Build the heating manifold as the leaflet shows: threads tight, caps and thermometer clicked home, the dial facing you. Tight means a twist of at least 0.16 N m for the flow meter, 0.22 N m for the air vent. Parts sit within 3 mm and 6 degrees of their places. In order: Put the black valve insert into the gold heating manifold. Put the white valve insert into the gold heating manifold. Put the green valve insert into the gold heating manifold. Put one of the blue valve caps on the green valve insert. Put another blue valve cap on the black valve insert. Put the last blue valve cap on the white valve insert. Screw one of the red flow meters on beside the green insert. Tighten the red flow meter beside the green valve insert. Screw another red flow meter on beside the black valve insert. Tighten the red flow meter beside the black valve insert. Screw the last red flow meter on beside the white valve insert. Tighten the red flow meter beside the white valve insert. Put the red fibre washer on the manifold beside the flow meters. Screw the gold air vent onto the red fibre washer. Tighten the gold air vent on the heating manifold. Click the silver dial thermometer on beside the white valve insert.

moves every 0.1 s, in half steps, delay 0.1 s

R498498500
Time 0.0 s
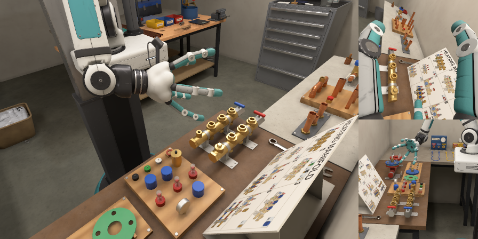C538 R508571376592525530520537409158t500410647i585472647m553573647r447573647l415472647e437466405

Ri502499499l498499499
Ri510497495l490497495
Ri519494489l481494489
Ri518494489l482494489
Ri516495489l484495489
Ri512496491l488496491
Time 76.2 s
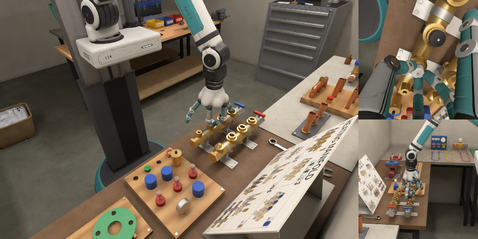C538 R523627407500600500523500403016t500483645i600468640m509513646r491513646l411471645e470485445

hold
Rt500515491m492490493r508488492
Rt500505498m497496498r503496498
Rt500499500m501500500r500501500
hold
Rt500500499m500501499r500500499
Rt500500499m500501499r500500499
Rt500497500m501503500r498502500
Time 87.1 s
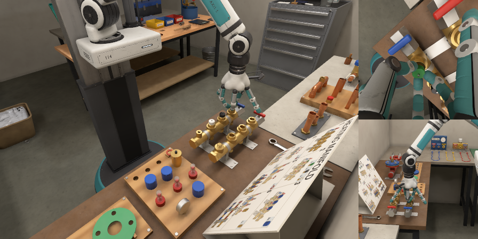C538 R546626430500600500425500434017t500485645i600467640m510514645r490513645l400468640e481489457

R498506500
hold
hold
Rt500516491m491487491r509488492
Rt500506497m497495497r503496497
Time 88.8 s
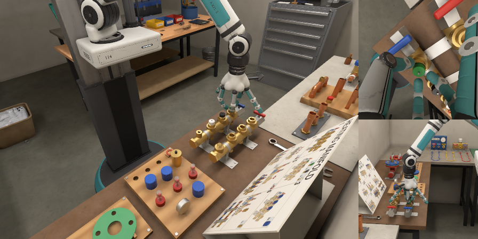C538 R546625430500600500425500434034t500475646i606465635m514520646r486520646l391465632e481489457

R481432486492508479500i506498495l498499498
R461438471488514474500m502502500l497499497
R446458456486518472500i503499497
R436482446486518470500
R431500441484518471500i503499497
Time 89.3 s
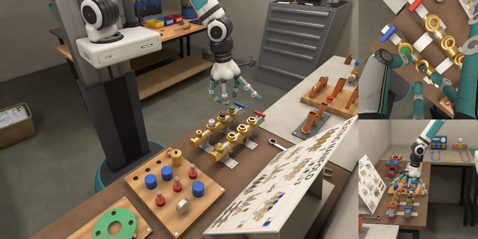C538 R538611422521597489419511442047t500468647i611464631m519526647r481526647l389464631e467475459

R428508439482518471500
R431510441482518471500
R428508439480518473500
R426510438478518474500
R426510436479520476500
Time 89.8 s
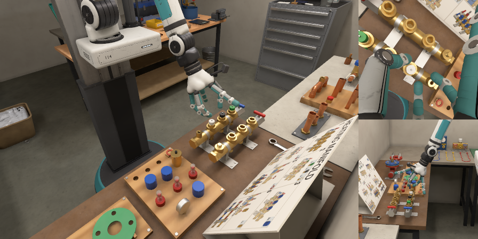C538 R520614405542585468415525454047t500468647i612464630m519526647r481526647l389464631e457470454

R430510437480520482500
R432510438488520490500
R432508438496520499500
R432508436506520509500
R432506436515518515500
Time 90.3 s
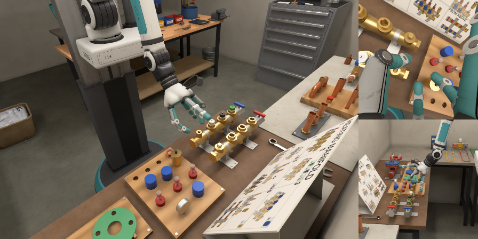C538 R502616387543577452410529467047t500468647i612464630m519526647r481526647l389464631e453473444

R434506436522518518500
R434506436526520519500
R434506436528520519500
R431506434528518519500
R429508435530518516500
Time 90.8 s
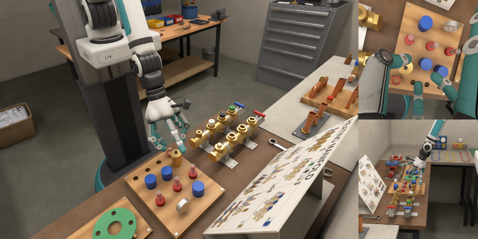C538 R484619369520592465402518489047t500468647i612464630m519526647r481526647l389464631e445474437

R429508435529520514500
R439514443529518514500
R451520453531518514500
R472526471529514512500
R487526488522510510500
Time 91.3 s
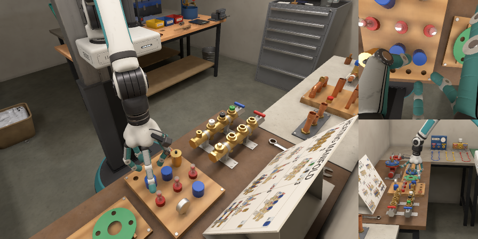C538 R468624354504600492401505509047t500468647i612464630m519526647r481526647l389464631e440483423

R496516499513506505500
R498504502
hold
hold
hold
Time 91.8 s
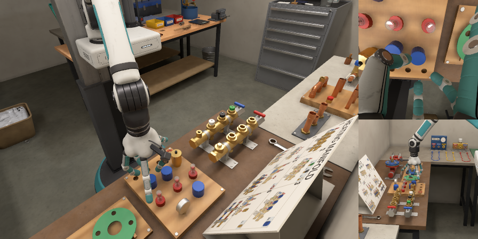C538 R467627354500600500401500513047t500468647i612464630m519526647r481526647l389464631e441490418

hold
R500500502
hold
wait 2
R500518500
R500540500
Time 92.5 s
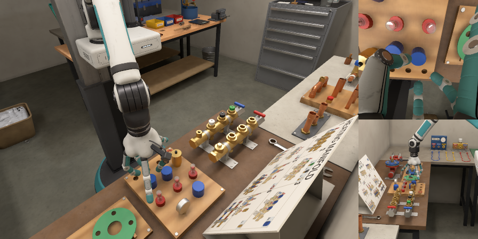C538 R468628354500600500401500513047t500468647i612464630m519526647r481526647l389464631e442490418

R498556500
R498558502t500502500i501500499m499498500r502497500
R498544502t500506500m497496500r504495500
R498526500m497496500
R498510500t500506500m497496500r504495500
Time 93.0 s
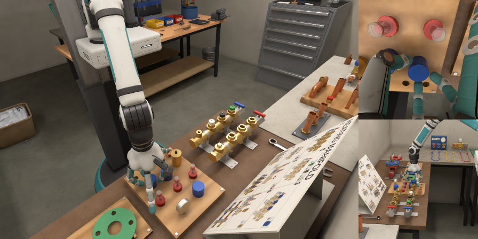C538 R468641354500600500401500513041t500472647i611464631m517523647r484523647l389464631e444498413

R498502502t500505500m497496500r503496500
Rt500505498m498497499r503496498l498500498
Rt500513493i499500500m493491494r507489493l501500501
R498496502t500514492i496501504m493490494r508488493l505501504
R500482500t500512494i494502505m494492495r507490494l507502505
R500462502i494502504m494492495r507490494l507502505
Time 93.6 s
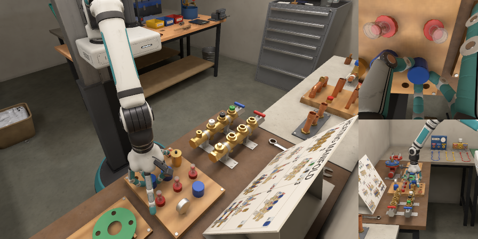C538 R468642354500600500401500513033t500476646i608465634m515520646r486520647l391464633e444499413

R503438504500496500500t500513493i495502504m493491495r507489494l506502505
R508424511500490500500t500514493i494502504l506502504
R529428531500486500500i494502504m492490494r508488493l506502504
R551444551500482500500t500515492i496501502
R566462564500480502500i496501502l505502503
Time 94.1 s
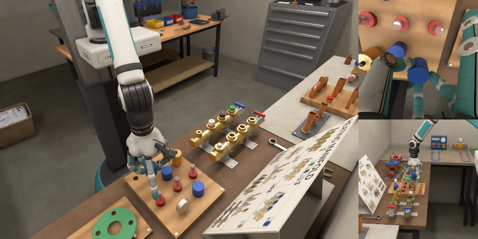C538 R471627357500600500400500507032t500476646i599468641m515520646r486520647l402468641e443488420

R571476569500480502500i496501502
R572482571500480500500i495502502l504502502
R572484571502480498500i496501502m492489494r509487493l503501501
R574484571502480498500i496501502l503501501
R572486571502480500500l503501501
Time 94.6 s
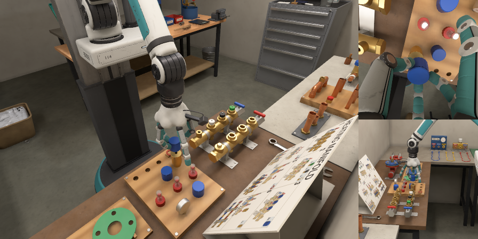C538 R490620375500600500401500487032t500476646i592470644m514520646r486520647l408470644e452481432

R572484571500480500500
R572484571500480500500
R571484569502480500500
R571484569502480498500t500516492r509487492
R571484569500480498500t500515492
